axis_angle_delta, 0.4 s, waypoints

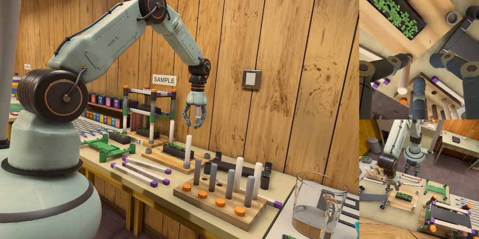R 559 -14 194, 1 0 -100, 26 -97 0, 33, tips 0 -25 146, 21 13 147, -21 13 146. Base. Camera -255 -554 401, 78 60 -19, 62 -78 8

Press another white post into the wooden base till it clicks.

position: -5.9 -13.3 0.0; rotation: 0.51 0.86 0.06 0.1; gripper: 3.3; thumb: 0.0 0.1 0.0; index: 0.0 0.0 0.0; middle: 0.0 0.0 0.0
base: 0.0 0.0 0.0
